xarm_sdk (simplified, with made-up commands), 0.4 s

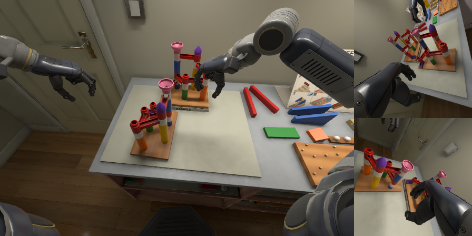R 480 -125 1072, 0 0 -100, 71 70 0, 43, tips 15 18 124, 24 76 125, 6 75 125, -10 40 66, -22 39 60. L 481 295 1072, 1 0 -100, -50 86 0, 43, tips 15 -18 124, 24 -75 125, 6 -76 125, -10 -40 66, -22 -39 60. Base. Camera 109 -3 1397, 62 -3 -78, -5 -100 0
right.set_servo_cartesian([480.4, -124.9, 1072.1, -180.0, 0.3, 134.7])
right.set_gripper_position(381)
right.move_thumb(15.0, 17.6, 124.1)
right.move_index(23.6, 75.8, 124.9)
right.move_middle(6.2, 75.5, 125.1)
right.move_ring(-10.0, 39.9, 65.8)
right.move_little(-21.6, 39.1, 59.7)
left.set_servo_cartesian([481.3, 295.3, 1072.2, -180.0, 0.4, -149.8])
left.set_gripper_position(378)
left.move_thumb(15.1, -17.9, 124.2)
left.move_index(23.6, -75.5, 125.1)
left.move_middle(6.0, -75.7, 125.3)
left.move_ring(-9.9, -40.0, 66.2)
left.move_little(-21.6, -38.9, 59.6)
base.move(0.0, 0.0, 0.0)

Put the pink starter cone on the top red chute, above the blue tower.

finish()
